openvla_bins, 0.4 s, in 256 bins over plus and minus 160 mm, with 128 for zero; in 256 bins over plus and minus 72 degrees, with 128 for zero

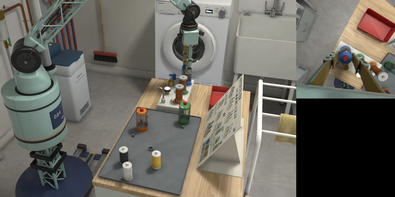R 225 -181 1863, 2 83 56, 10 55 -83, 56. Base. Camera 1035, -2 -83 -55

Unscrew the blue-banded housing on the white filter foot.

128 128 128 127 76 93 70 128 128 128
